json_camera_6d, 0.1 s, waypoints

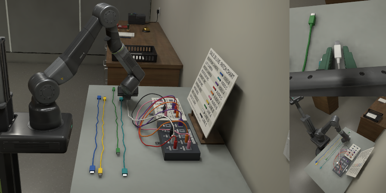R -104 -5 1989, -12 25 96, 99 2 12, 24. Base. Camera 1664, 6 -92 -39
{"arm": {"position": [-0.104, -0.005, 1.989], "rotation": [-0.010, -0.968, 0.252, 0.993, 0.020, 0.115], "gripper": 0.024}, "base": [0.000, 0.000, 0.000]}

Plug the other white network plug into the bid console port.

{"arm": {"position": [-0.104, -0.005, 1.989], "rotation": [-0.010, -0.968, 0.252, 0.993, 0.020, 0.115], "gripper": 0.000}, "base": [0.000, 0.000, 0.001]}
